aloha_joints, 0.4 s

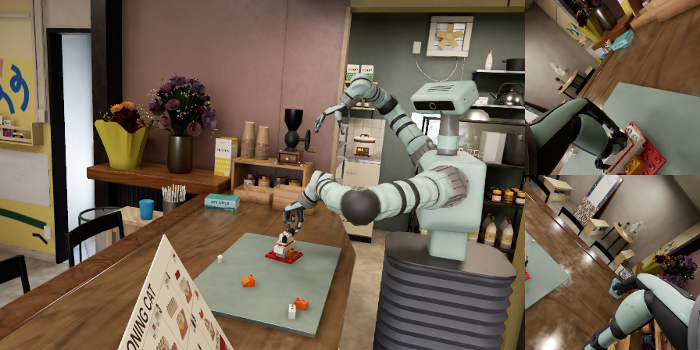R joints 132 65 -81 108 -114 105 -141, 421 -104 420, 0 0 -100, 100 0 0, 81, tips 13 -10 103, 18 89 104, 3 90 105. L joints 64 65 -62 120 74 -79 81, 478 165 100, 0 0 -100, -96 27 0, 5, tips 13 -27 104, 13 -50 105, 6 -38 53. Torso joints 311. Base. Camera 215 1400 526, 29 -94 -19, -95 -31 6
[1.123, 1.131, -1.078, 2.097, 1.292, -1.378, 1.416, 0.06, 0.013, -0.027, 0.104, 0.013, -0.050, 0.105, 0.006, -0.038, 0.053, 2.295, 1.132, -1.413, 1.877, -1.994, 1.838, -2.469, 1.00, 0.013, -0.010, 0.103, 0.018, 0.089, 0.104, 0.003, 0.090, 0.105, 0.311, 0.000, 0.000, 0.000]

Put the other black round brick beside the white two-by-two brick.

[1.117, 1.137, -1.077, 2.097, 1.289, -1.370, 1.409, 0.00, 0.014, -0.034, 0.102, 0.014, -0.043, 0.103, 0.006, -0.037, 0.053, 2.295, 1.132, -1.413, 1.878, -1.994, 1.838, -2.469, 1.00, 0.013, -0.010, 0.103, 0.018, 0.089, 0.104, 0.003, 0.090, 0.105, 0.311, 0.000, 0.000, 0.000]
